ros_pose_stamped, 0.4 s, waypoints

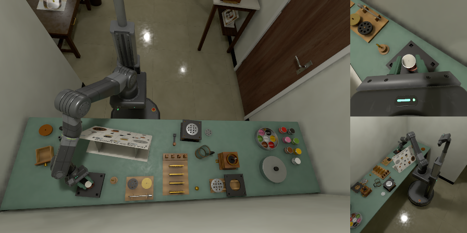R 693 -207 888, 49 42 -77, 64 -76 -1, 37. Base. Camera 700 159 2003, -37 15 -92, 5 99 14
pose: {position: {x: 0.6930, y: -0.2067, z: 0.8882}, orientation: {x: -0.883, y: -0.321, z: -0.321, w: 0.120}}
gripper: {position: 0.0373}
base: {forward: 0.0000, left: 0.0000, turn_left: 0.000}

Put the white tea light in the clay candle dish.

pose: {position: {x: 0.6935, y: -0.2175, z: 0.8759}, orientation: {x: -0.884, y: -0.317, z: -0.323, w: 0.115}}
gripper: {position: 0.0357}
